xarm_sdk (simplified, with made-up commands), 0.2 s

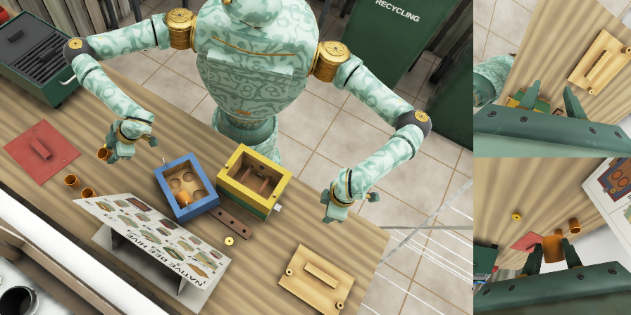R 491 -370 151, 21 -53 -82, 88 48 -8, 38. L 523 330 183, -1 0 -100, 100 -5 -1, 46. Base. Camera 940 78 1175, -47 -5 -88, -22 97 7
right.set_servo_cartesian([491.1, -370.2, 150.7, -174.2, 34.2, 121.8])
right.set_gripper_position(296)
left.set_servo_cartesian([523.3, 329.9, 183.2, -179.7, -0.3, 87.2])
left.set_gripper_position(354)
base.move(0.0, 0.0, 0.0)

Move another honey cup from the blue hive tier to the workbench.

right.set_servo_cartesian([495.9, -402.9, 108.1, -176.1, 45.3, 122.4])
right.set_gripper_position(278)
left.set_servo_cartesian([523.6, 330.2, 182.9, -179.7, -0.3, 87.2])
